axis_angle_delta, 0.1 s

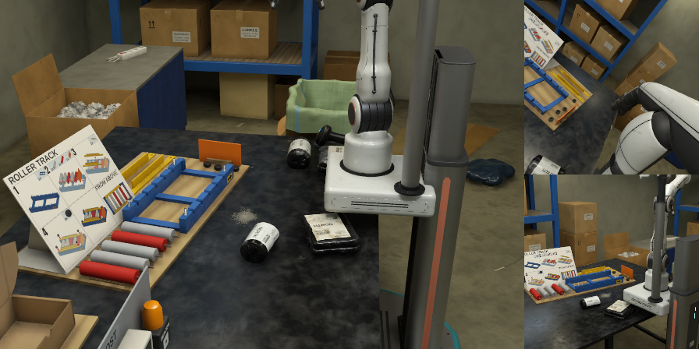R 320 -379 580, 0 0 -100, 100 0 0, 136, tips 21 -16 175, 33 148 177, 9 149 178, -14 57 94, -30 55 85. Base. Camera 150 1877 977, 12 -90 -42, -99 -13 0

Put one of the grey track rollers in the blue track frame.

position: 0.1 0.2 -0.2; thumb: 0.0 0.3 0.1; index: 0.1 -0.2 0.0; middle: 0.0 -0.2 0.0; ring: 0.0 0.0 0.0; little: 0.0 0.0 0.0
base: 0.0 0.0 0.0
